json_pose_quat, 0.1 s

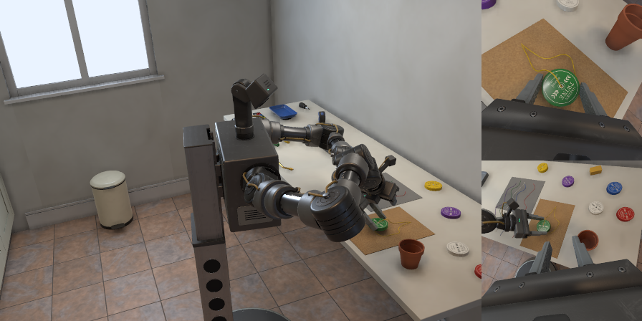R 449 -275 243, 51 43 -74, 65 -76 0, 40. L 507 -97 35, 50 -50 -71, -71 -71 0, 69. Base. Camera -107 -1478 1019, 8 90 -43, 99 -13 -7
{"right": {"position": [0.449, -0.275, 0.243], "rotation": [0.122, -0.876, -0.323, -0.338], "gripper": 0.040}, "left": {"position": [0.507, -0.097, 0.035], "rotation": [0.145, 0.854, -0.353, 0.354], "gripper": 0.069}, "base": [0.000, 0.000, 0.000]}

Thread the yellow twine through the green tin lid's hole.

{"right": {"position": [0.449, -0.275, 0.242]}, "left": {"position": [0.504, -0.096, 0.026], "gripper": 0.055}}
